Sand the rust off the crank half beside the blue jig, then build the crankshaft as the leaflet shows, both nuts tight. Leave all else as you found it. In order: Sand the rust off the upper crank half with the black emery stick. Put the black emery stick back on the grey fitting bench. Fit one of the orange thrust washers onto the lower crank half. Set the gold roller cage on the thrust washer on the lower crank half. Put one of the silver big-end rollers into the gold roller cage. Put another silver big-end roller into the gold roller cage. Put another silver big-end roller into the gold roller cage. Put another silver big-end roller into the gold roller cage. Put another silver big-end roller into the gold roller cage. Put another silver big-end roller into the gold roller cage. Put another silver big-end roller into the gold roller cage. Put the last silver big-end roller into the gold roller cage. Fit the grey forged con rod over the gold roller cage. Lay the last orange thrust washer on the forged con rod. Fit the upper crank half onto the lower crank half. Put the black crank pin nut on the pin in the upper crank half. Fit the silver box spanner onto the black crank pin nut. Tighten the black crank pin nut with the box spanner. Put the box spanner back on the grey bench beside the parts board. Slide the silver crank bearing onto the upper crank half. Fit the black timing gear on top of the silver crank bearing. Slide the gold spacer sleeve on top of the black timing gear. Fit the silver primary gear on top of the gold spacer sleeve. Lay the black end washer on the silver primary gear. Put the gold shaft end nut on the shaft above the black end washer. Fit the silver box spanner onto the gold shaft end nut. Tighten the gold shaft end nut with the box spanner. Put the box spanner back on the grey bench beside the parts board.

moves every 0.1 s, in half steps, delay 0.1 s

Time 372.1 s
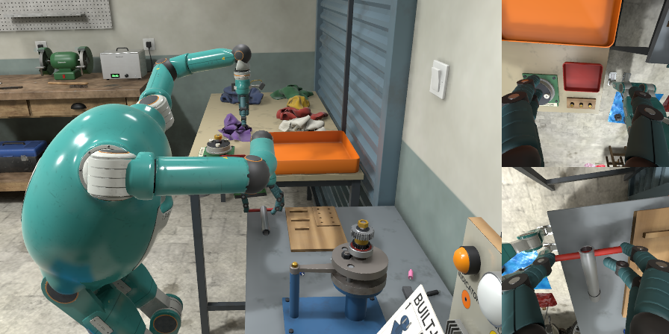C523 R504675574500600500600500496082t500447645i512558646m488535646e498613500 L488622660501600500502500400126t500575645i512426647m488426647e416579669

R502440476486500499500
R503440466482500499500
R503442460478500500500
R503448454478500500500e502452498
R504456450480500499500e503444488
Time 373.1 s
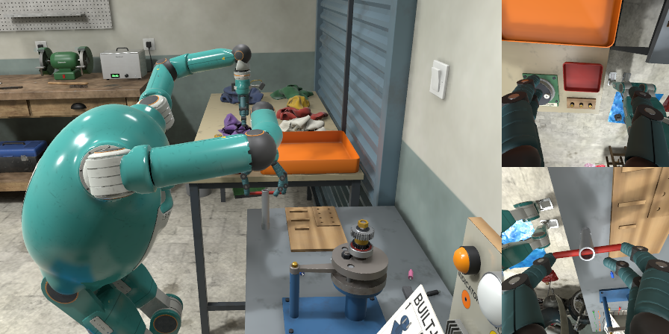C523 R506648552501599485600498494082t500447645i512558646m488535646e502593489 L488622660501600500502500400126t500575645i512426647m488426647e416579669

R525446440526528500500
R533444434518540499500
R537440429510552499500
R540438423504562500500
R540438421502568500500
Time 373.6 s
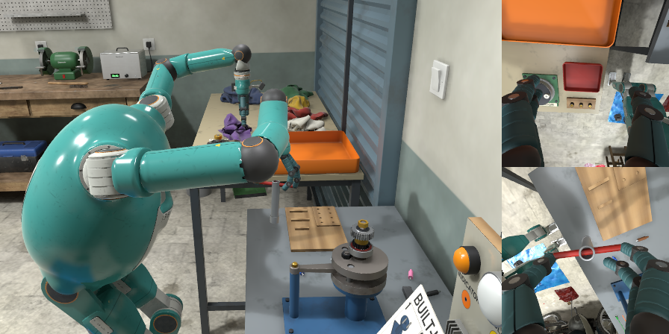C523 R514633535501600503591501459082t500447645i512558646m488535646e502588462 L488622660501600500502500400126t500575645i512426647m488426647e416579669

R540438423502574498500
R540440427504576496500
R537442429502576496500
R535444428502576498500
R537444431502578496500e473464462
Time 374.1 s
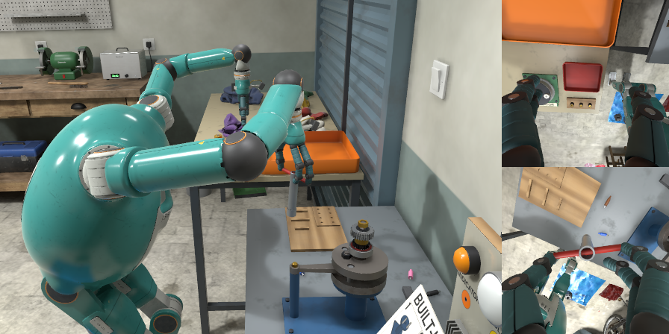C523 R525618514506600504544501410082t500447645i512558646m488535646e496580446 L488622660501600500502500400126t500575645i512426647m488426647e416579669

R537446431500578496500
R535446430498576496500e474464474
R537448429498576496500e473456482
R540448427498576496500e471456484
R540450425498574496500e475456492
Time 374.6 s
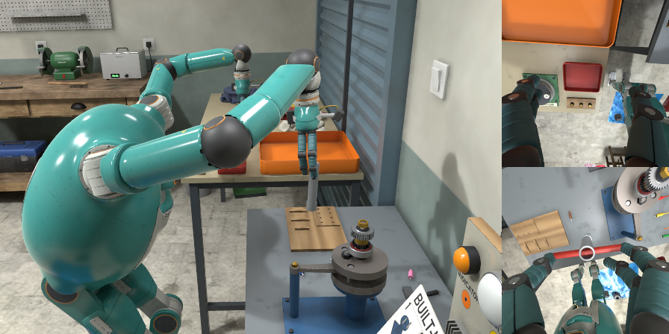C523 R535603495511599499472502404082t500447645i512558646m488535646e489570438 L488622660501600500502500400126t500575645i512426647m488426647e416579669

R540452425498570496500e478462496
R540458427496564496500e482462505
R537464433496554496500e487472507
R531468440498544498500e493480510
R526480448498534498500e495482510
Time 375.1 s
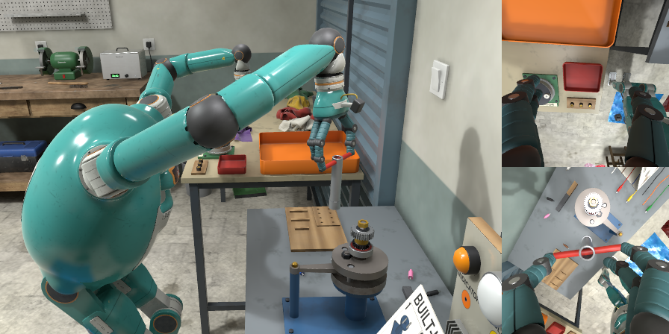C523 R545592475511599491423502436082t500447645i512558646m488535646e483560438 L488622660501600500502500400126t500575645i512426647m488426647e416579669

R523484456496526498500e495484510
R521488463498520498500e499492508
R516492471498514500500
R514496477498510500500
R509496485498508498500
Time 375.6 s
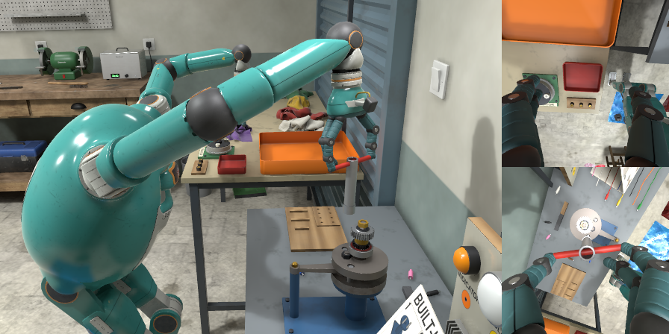C523 R551589464509599487412502453082t500447645i512558646m488535646e483557440 L488622660501600500502500400126t500575645i512426647m488426647e416579669

R505500488
R503500492500502500500
R502498496500502500500
hold
hold
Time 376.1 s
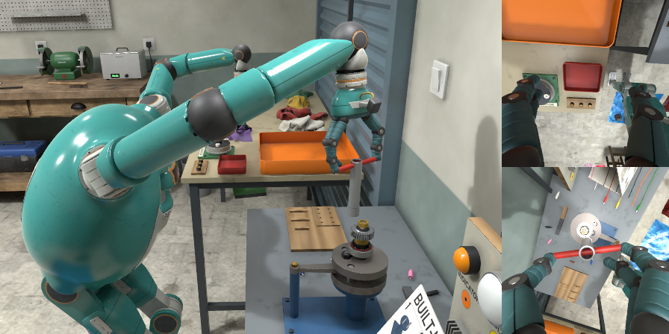C523 R552589462509599486410502457082t500447645i512558646m488535646e483558440 L488622660501600500502500400126t500575645i512426647m488426647e416579669

hold
R500498500500498500500
R502498498
R504498494500496500500
R509498489500494502500
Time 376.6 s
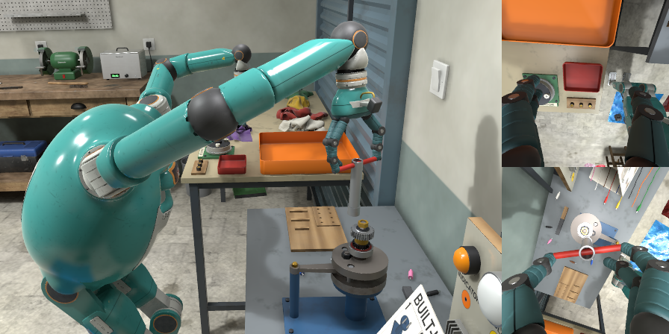C523 R552588461509599487410502456082t500447645i512558646m488535646e483558441 L488622660501600500502500400126t500575645i512426647m488426647e416579669

R511498485
R513498483498498500500
R513498485
R511498489500498500500
R507498492
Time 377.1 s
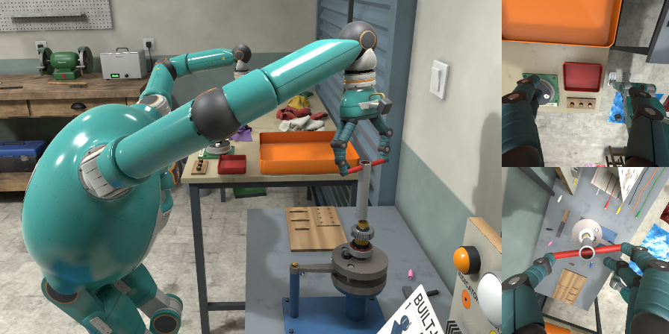C523 R556588458509599486412501453082t500447645i512558646m488535646e485558442 L488622660501600500502500400126t500575645i512426647m488426647e416579669

R502498494
hold
hold
R500498500
hold
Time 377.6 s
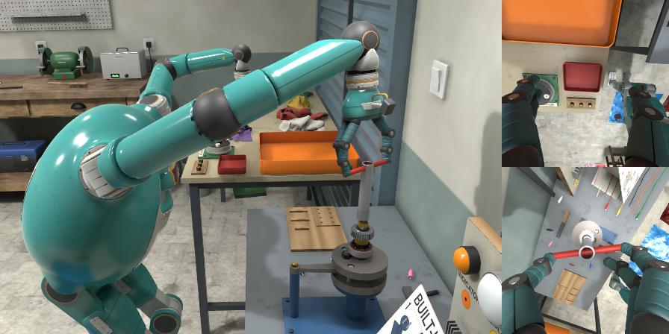C523 R556588456509599487412501452082t500447645i512558646m488535646e485558443 L488622660501600500502500400126t500575645i512426647m488426647e416579669

hold
R500504500
R500508500
R500508500
hold
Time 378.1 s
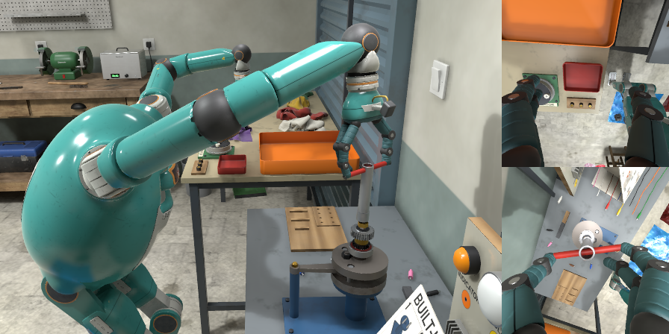C523 R556589456509599487412501453082t500447645i512558646m488535646e485559443 L488622660501600500502500400126t500575645i512426647m488426647e416579669

hold
hold
hold
hold
R502500500
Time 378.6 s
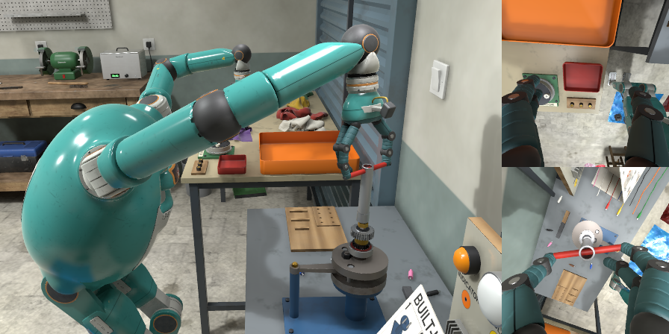C523 R556589456509599487412501453082t500447645i512558646m488535646e485559442 L488622660501600500502500400126t500575645i512426647m488426647e416579669

R502502502
hold
R500502500
R500506500
R500508500
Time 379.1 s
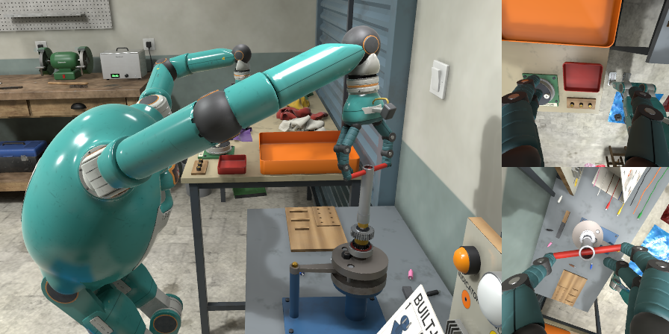C523 R557590457509599487412501453082t500447645i512558646m488535646e485559442 L488622660501600500502500400126t500575645i512426647m488426647e416579669

R500510500
R500498498
hold
hold
hold
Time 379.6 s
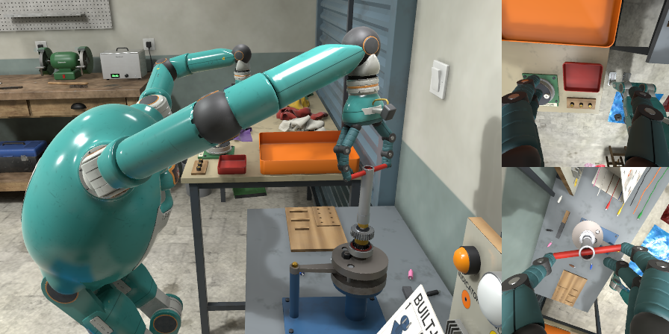C523 R557590456509599487412501453082t500447645i512558646m488535646e485559442 L488622660501600500502500400126t500575645i512426647m488426647e416579669

hold
hold
R500496500
R500492500500502500500
R500492502
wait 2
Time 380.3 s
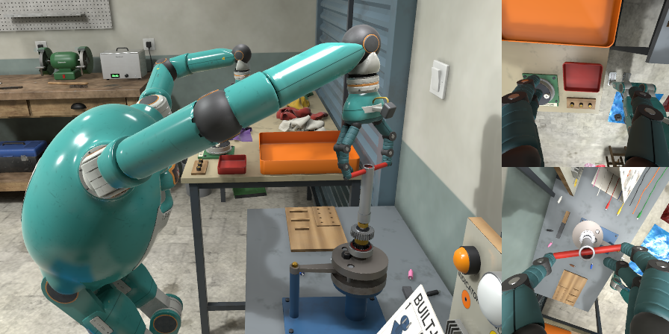C523 R557590457509599487412501453082t500447645i512558646m488535646e486559443 L488622660501600500502500400126t500575645i512426647m488426647e416579669

hold
hold
R498500498
hold
hold
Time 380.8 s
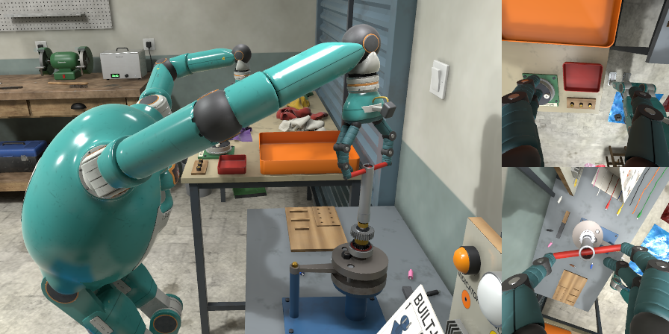C523 R557590457509599486412501453082t500447645i512558646m488535646e485559443 L488622660501600500502500400126t500575645i512426647m488426647e416579669

R500502500
R500504500
R500506500
R500508500
R500510500
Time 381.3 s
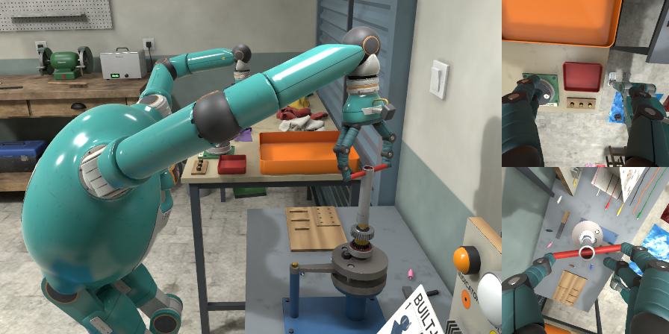C523 R557590456509599487412501453082t500447645i512558646m488535646e485559442 L488622660501600500502500400126t500575645i512426647m488426647e416579669

R500498500
hold
hold
hold
hold
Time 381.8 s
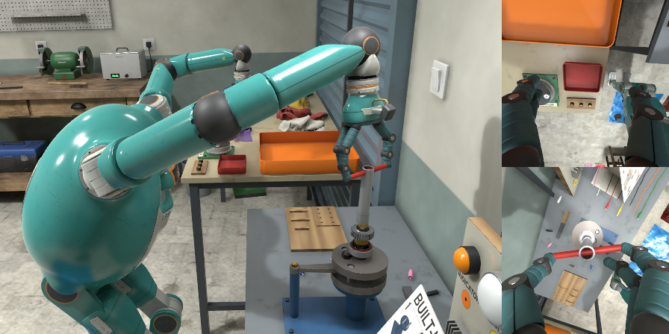C523 R557590456509599486412501453082t500447645i512558646m488535646e485559442 L488622660501600500502500400126t500575645i512426647m488426647e416579669

hold
R500494500
R500490500500498500500
hold
R500496500
hold
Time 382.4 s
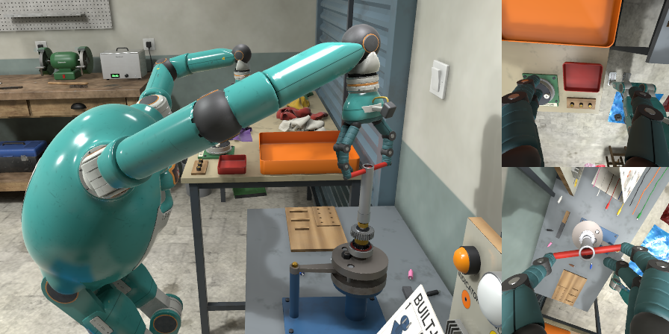C523 R557589456509599487412501452082t500447645i512558646m488535646e485559442 L488622660501600500502500400126t500575645i512426647m488426647e416579669

hold
hold
R500500500
hold
R500502500
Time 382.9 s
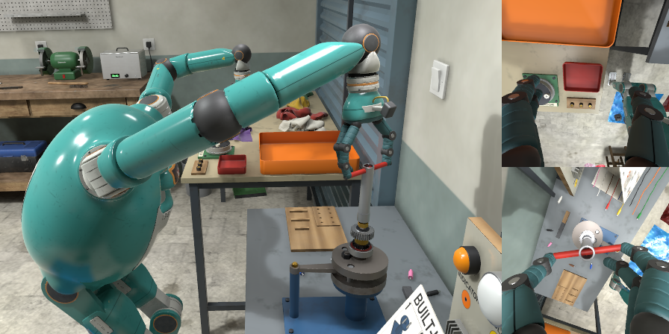C523 R557589456509599487412501452082t500447645i512558646m488535646e485559443 L488622660501600500502500400126t500575645i512426647m488426647e416579669

R500502500
R500504500
R500506502
R500508502
R500508500
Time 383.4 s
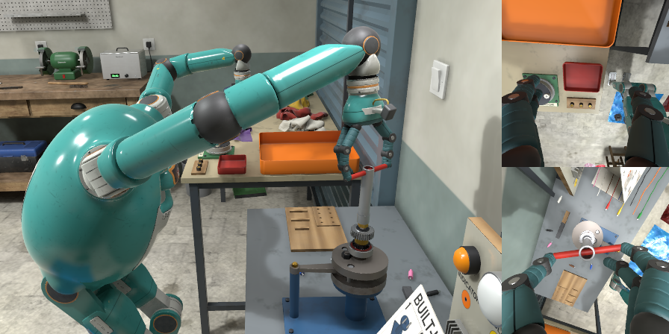C523 R557591456509599487412501453082t500447645i512558646m488535646e485560442 L488622660501600500502500400126t500575645i512426647m488426647e416579669

R500508500
R498508500
R498510500
R500508500
hold
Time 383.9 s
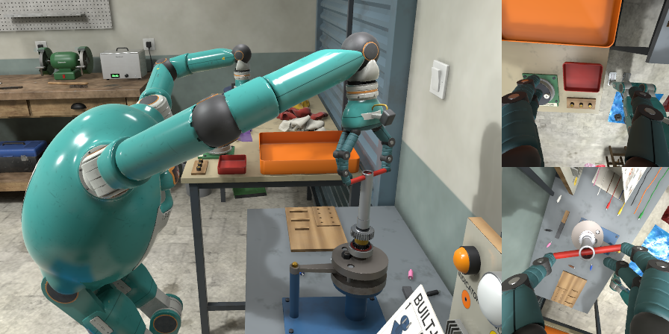C523 R557593456509599487412501452082t500447645i512558646m488535646e485561440 L488622660501600500502500400126t500575645i512426647m488426647e416579669

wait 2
Rt500508500i500488501
Rt500501500i500500501
Rt500498500i500501500m500502500
Rt500497500i500502500m500503500
Rt500496500i500503500m500505500
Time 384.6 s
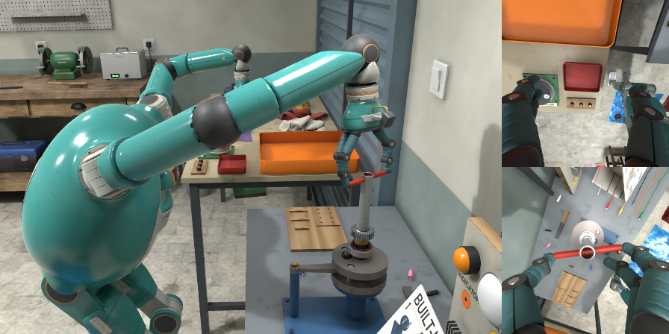C523 R557594456509599487412501452085t500445645i512560646m488535646e485561440 L488622660501600500502500400126t500575645i512426647m488426647e416579669

Rt500493500i500507500m500513500
Rt500489500i500512500m500525501
Rt500492500i500507500
Rt500497500i500501500m500515500
Ri500495500
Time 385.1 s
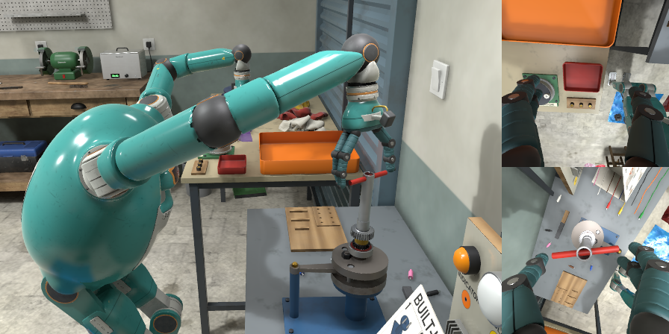C523 R557594456509599487412501452113t500434645i512571646m488559647e485561440 L488622660501600500502500400126t500575645i512426647m488426647e416579669

Ri500493500
Rt500501500
R496504502504500502500m500501500
R492506503510500505500
R487506507514500507500
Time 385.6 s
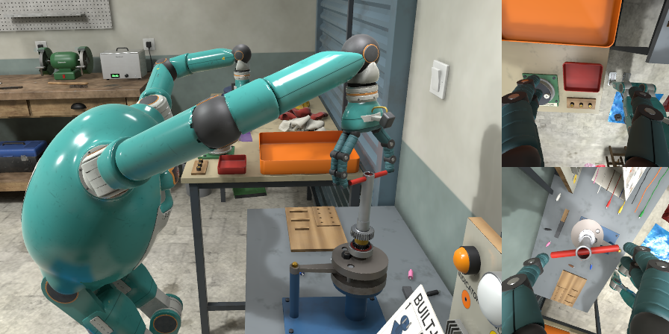C523 R556594457508599489412501453110t500436645i512563646m488563647e485561440 L488622660501600500502500400126t500575645i512426647m488426647e416579669

R483502513515500509500
R475500508513500509500
R466500493510500507500
R478502470506498504500
R510502451504494502500
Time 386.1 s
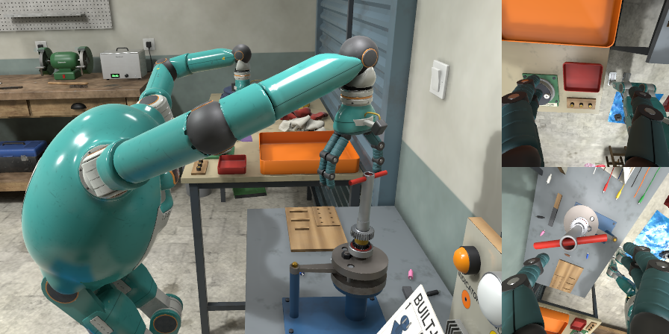C523 R550595457501600500412501453110t500436645i512563646m488563647e483562435 L488622660501600500502500400126t500575645i512426647m488426647e416579669

R525500434502492502500
R512500417500490500500
R480500416498490500500
R445502432498490500500
R424502466498490500500t500502501
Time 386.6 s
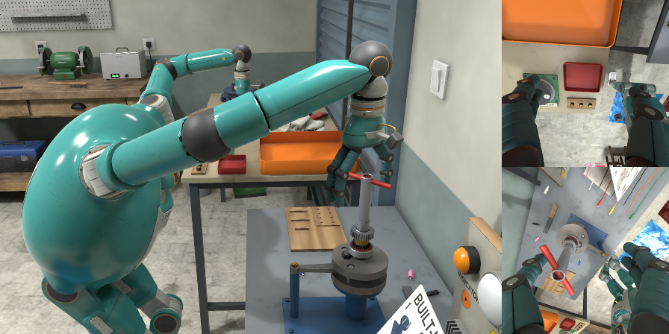C523 R549595439500600501417500445112t500433645i512563646m488563647e482564432 L488622660501600500502500400126t500575645i512426647m488426647e416579669

R421500510500488500500t500504501
R442498552500488500500e462492469
R476498576500488500500t500504501
R516498579500488502500
R555500564502486502500t500501501
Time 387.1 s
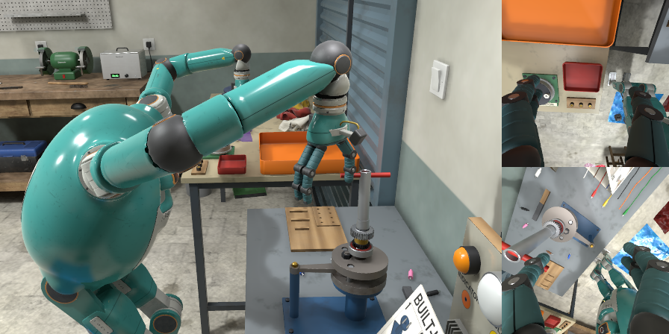C523 R536595447501600500423501436108t500438646i512563646m488563647e470564419 L488622660501600500502500400126t500575645i512426647m488426647e416579669

R578500528502488500500
R583502488500490500500t500498500
R572502455500490498500
R544502425500488498500t500496499
R509500410498490498500t500496499
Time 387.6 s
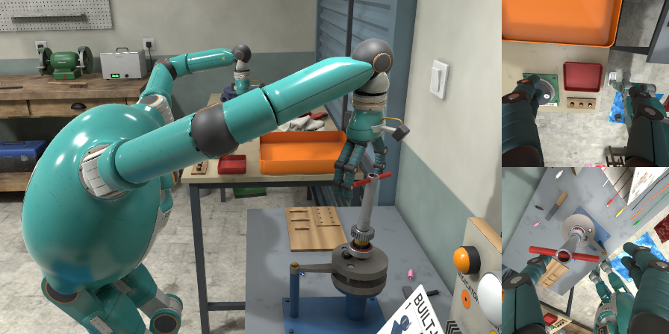C523 R554595447500600501431501428107t500438647i512563646m488563647e485564437 L488622660501600500502500400126t500575645i512426647m488426647e416579669

R468500417498490498500
R438500441498490500500t500501500
R421500482500490500500
R424498524500490500500t500508501
R449498560500488500500t500508502e468494472
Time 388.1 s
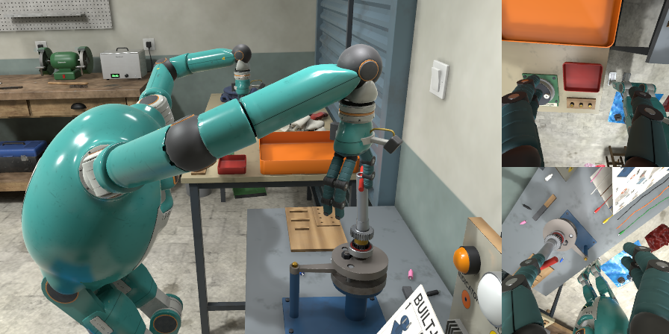C523 R543595434500600501439501421114t500431644i512563646m488563647e476565424 L488622660501600500502500400126t500575645i512426647m488426647e416579669

R488498579500488500500t500506501e507486513
R532500579500488502500t500503501
R564500555502488502500
R575500518502488500500t500498500
R575500488500490498500t500496499
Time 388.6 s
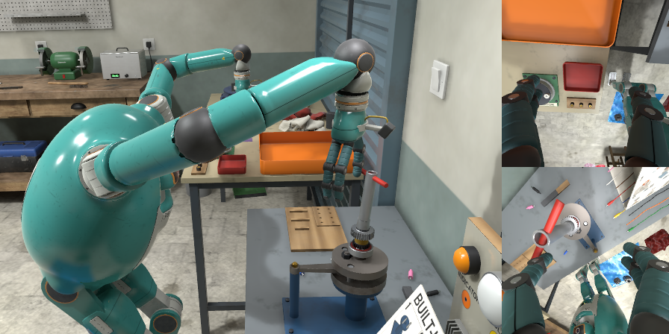C523 R548595450499600501448500415104t500441646i512563646m488563647e479563429 L488622660501600500502500400126t500575645i512426647m488426647e416579669

R557502468498492498500t500495499
R533502458500494498500
R522500449500496498500t500497499
R516500445498496500500t500498499
R496500446498494500500
